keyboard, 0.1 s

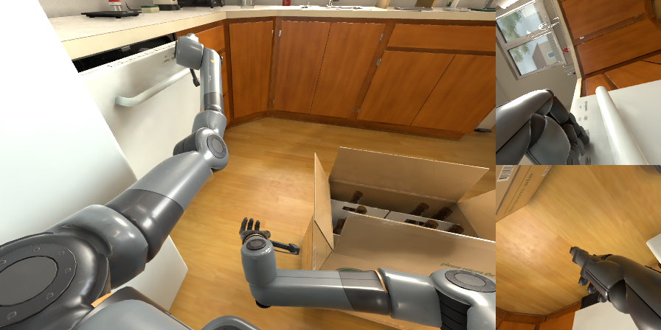R 32 542 360, 8 3 100, -23 97 -1, 0, tips 67 95 79, 27 81 105, 6 85 111, -16 79 106. L -257 166 826, -76 25 60, -55 25 -80, 0, tips 23 -44 81, 24 -48 124, 6 -44 75, -13 -40 67. Base. Head 24 42. Camera 995, 0 67 74, 100 0 0

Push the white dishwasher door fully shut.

L> a9 r2 w2
